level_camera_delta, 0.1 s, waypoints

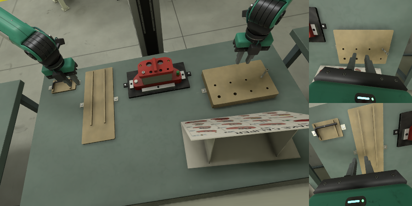R -412 588 417, 0 100 0, 99 0 13, 24. L 286 581 467, 0 100 0, 100 0 -4, 27. Base. Camera 1541, -10 89 45, 99 11 0

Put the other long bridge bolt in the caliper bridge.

R499501499501499500500 L594515500501484500500 B500499500
